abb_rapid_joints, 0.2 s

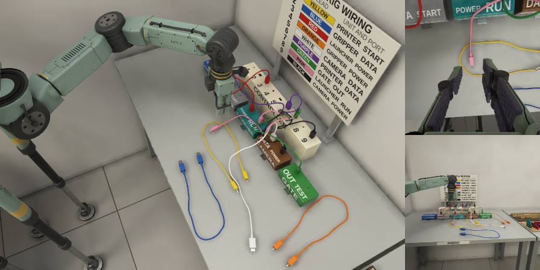R joints -37 98 80 85 -97 -99 130, 791 -59 132, 2 0 -100, 2 -100 0, 33. Torso joints 593. Base. Camera 523 -655 896, 19 54 -82, 94 -33 0
MoveAbsJ [-37.4,98.2,80.1,85.5,-96.7,-99.5,129.5], vmax, fine, tool0;
g_MoveTo 32.9;
Set_torso [592.5];
Set_base [0.0,0.0,0.0];

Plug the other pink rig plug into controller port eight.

MoveAbsJ [-38.0,95.0,83.5,87.1,-94.7,-96.4,129.4], vmax, fine, tool0;
